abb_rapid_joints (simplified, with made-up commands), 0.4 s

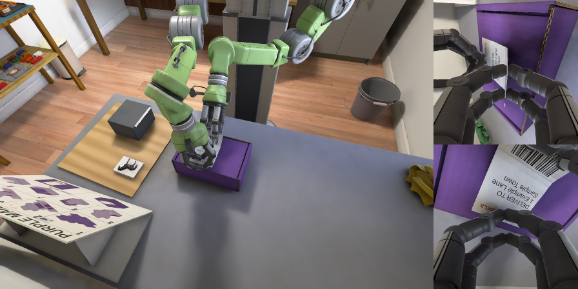R joints -15 16 61 26 54 -122 -58, 592 -3 99, 2 22 -98, -46 87 19, 0, tips 18 -7 143, 18 4 144, -18 5 143, -18 -5 143. L joints -45 -34 63 81 -9 -93 72, 493 -8 107, 74 8 -67, -67 0 -74, 0, tips 19 8 144, 18 -5 143, -18 -7 144, -18 6 144. Torso joints 668. Base. Camera 896 163 645, -55 -21 -81, -30 95 -4
T_ROB_R: MoveAbsJ [-15.5,15.8,61.4,26.3,53.9,-121.8,-57.6], v10, fine, tool0;
T_ROB_R: g_MoveTo 0.0;
T_ROB_R: Set_thumb [18.4,-6.9,143.2];
T_ROB_R: Set_index [18.4,3.9,143.7];
T_ROB_R: Set_middle [-18.4,5.2,143.5];
T_ROB_R: Set_ring [-18.4,-5.4,143.2];
T_ROB_L: MoveAbsJ [-45.0,-33.7,62.6,81.2,-8.7,-92.9,72.2], v10, fine, tool0;
T_ROB_L: g_MoveTo 0.0;
T_ROB_L: Set_thumb [18.6,7.8,144.0];
T_ROB_L: Set_index [18.4,-5.3,143.3];
T_ROB_L: Set_middle [-18.4,-6.7,143.9];
T_ROB_L: Set_ring [-18.4,6.3,143.8];
Set_torso [668.0];
Set_base [0.0,0.0,0.0];

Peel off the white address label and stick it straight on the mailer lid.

T_ROB_R: MoveAbsJ [-15.3,15.8,60.2,26.4,53.6,-120.4,-58.4], v20, fine, tool0;
T_ROB_R: Set_thumb [18.4,0.7,138.6];
T_ROB_R: Set_index [18.4,-8.5,136.1];
T_ROB_R: Set_middle [-18.4,-8.0,135.8];
T_ROB_R: Set_ring [-18.4,7.8,135.5];
T_ROB_L: MoveAbsJ [-45.1,-33.8,62.6,81.2,-8.7,-93.0,72.3], v10, fine, tool0;
T_ROB_L: Set_thumb [18.6,4.3,142.3];
T_ROB_L: Set_index [18.4,-1.2,141.3];
T_ROB_L: Set_middle [-18.4,-1.5,141.5];
T_ROB_L: Set_ring [-18.4,0.6,141.6];
Set_base [0.1,0.0,0.0];
